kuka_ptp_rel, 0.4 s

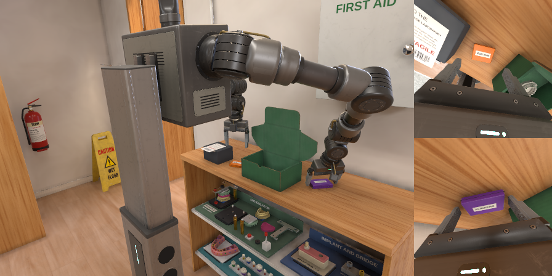R joints 72 39 -121 84 -20 -5 -103, 548 -258 21, 26 35 -90, -81 59 0, 107. L joints 93 14 -131 103 -50 -6 -160, 462 149 116, 0 0 -100, 39 -92 0, 94. Torso joints 920. Base. Camera -455 -799 582, 58 75 -31, 78 -63 -7

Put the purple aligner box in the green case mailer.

R: PTP_REL {A1 -0.03, A2 0.02, A3 -0.02, A4 -0.07, A5 0.04, A6 0.09, A7 -0.03}
R: GRIP(101.8)
